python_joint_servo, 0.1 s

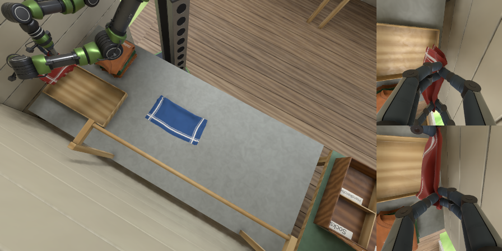R joints -26 35 84 22 -114 93, 617 31 256, 27 -25 -93, 47 -81 35, 0, tips 0 -10 143, 12 5 146, -12 5 145. L joints 1 36 74 54 -80 127, 721 91 255, 8 -36 -93, 47 -81 35, 0, tips 0 7 144, 12 -3 146, -12 -3 146. Torso joints 716. Base. Camera 347 893 1157, -16 -18 -97, -86 51 5
right.servo_j([-0.459, 0.618, 1.473, 0.377, -1.998, 1.618])
right.gripper.move(0.000)
right.move_thumb(0.000, -0.010, 0.143)
right.move_index(0.012, 0.005, 0.146)
right.move_middle(-0.012, 0.005, 0.145)
left.servo_j([0.011, 0.629, 1.298, 0.941, -1.401, 2.208])
left.gripper.move(0.000)
left.move_thumb(0.000, 0.007, 0.144)
left.move_index(0.012, -0.003, 0.146)
left.move_middle(-0.012, -0.003, 0.146)
torso.move(0.716)
base.move(0.000, 0.000, 0.000)

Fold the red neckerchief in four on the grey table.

right.servo_j([-0.417, 0.627, 1.421, 0.307, -1.973, 1.531])
right.move_thumb(0.000, 0.012, 0.132)
right.move_index(0.012, -0.013, 0.136)
right.move_middle(-0.012, -0.009, 0.137)
left.servo_j([-0.022, 0.677, 1.159, 1.000, -1.292, 2.130])
left.move_thumb(0.000, -0.016, 0.131)
left.move_index(0.012, 0.015, 0.136)
left.move_middle(-0.012, 0.017, 0.135)
